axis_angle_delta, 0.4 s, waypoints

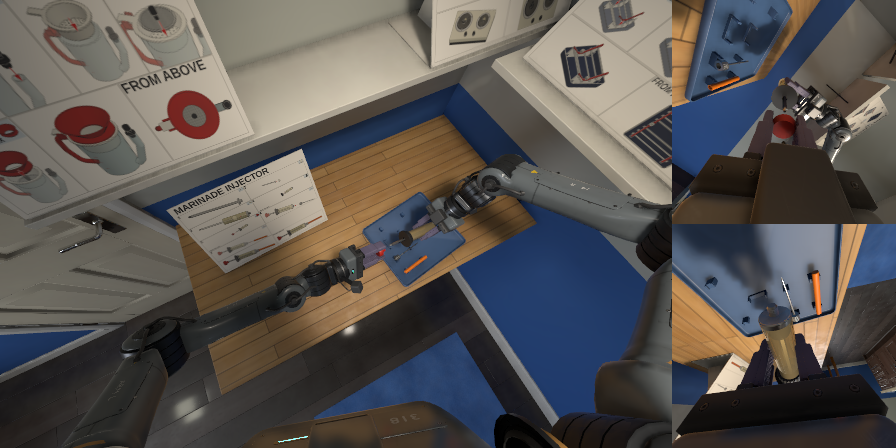R 426 -315 148, -15 47 -87, -96 -29 1, 32. L 377 -163 176, 30 -94 -18, 50 0 87, 30. Base. Head -9 69. Camera 215 -8 873, 36 -5 -93, -15 -99 0

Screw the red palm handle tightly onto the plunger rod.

right position: 0.0 -0.1 0.1; gripper: 0.0
left position: 0.9 -2.7 -0.3; rotation: 0.80 0.60 0.09 0.7; gripper: 0.0
base: 0.0 0.0 0.0
head: 0.1 0.0
